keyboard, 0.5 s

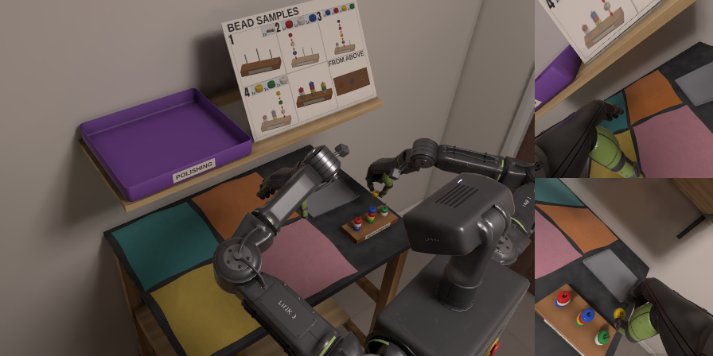R 350 1021 1143, 0 100 0, -70 0 71, 7, tips 15 33 124, 15 65 125, 7 45 63, -10 43 56, -22 41 51. L 67 885 942, 0 100 0, 71 0 -70, 96, tips 15 12 123, 21 -106 124, 4 -106 125, -13 -107 122, -28 -104 102. Base. Camera 1119, 1 65 76, 100 -2 0

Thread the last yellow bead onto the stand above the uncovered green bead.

R> d26 f4 s20 q1 x7
